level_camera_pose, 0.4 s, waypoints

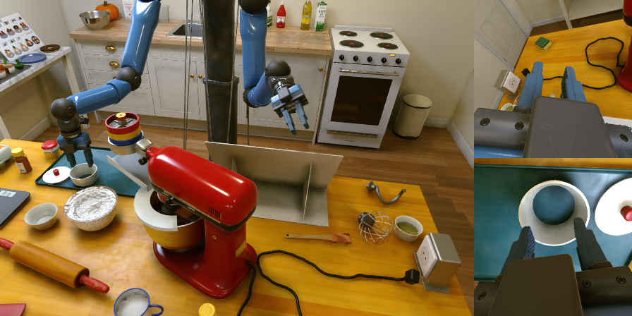R -575 753 974, 0 100 0, -100 0 -4, 53. L 176 476 788, 20 34 -92, -84 54 2, 27. Base. Camera 837, 0 60 80, 100 -1 0
R356688494500600500400500496053 L544619447520534408416554502027 B500500500

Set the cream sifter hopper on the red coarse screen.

R356692493500600500400500495053
